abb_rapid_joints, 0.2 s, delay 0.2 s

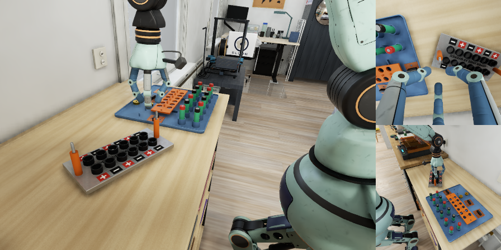R joints -5 13 105 -1 52 -51, 442 38 123, 1 0 -100, 56 83 1, 34, tips 0 -25 147, 22 13 147, -22 13 146. Torso joints 201. Base. Camera 168 508 353, 28 -83 -49, -93 -35 6
MoveAbsJ [-4.8,12.7,104.5,-0.8,51.9,-50.6], vmax, fine, tool0;
g_MoveTo 34.4;
Set_thumb [0.0,-25.1,146.6];
Set_index [22.0,12.6,146.6];
Set_middle [-21.8,12.7,146.2];
Set_torso [201.4];
Set_base [0.0,0.0,0.0];

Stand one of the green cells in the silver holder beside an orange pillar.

MoveAbsJ [8.2,10.0,109.1,1.7,50.5,-64.9], vmax, fine, tool0;
g_MoveTo 34.7;
Set_thumb [0.0,-25.5,146.4];
Set_index [22.4,13.0,146.7];
Set_middle [-21.7,12.7,146.5];
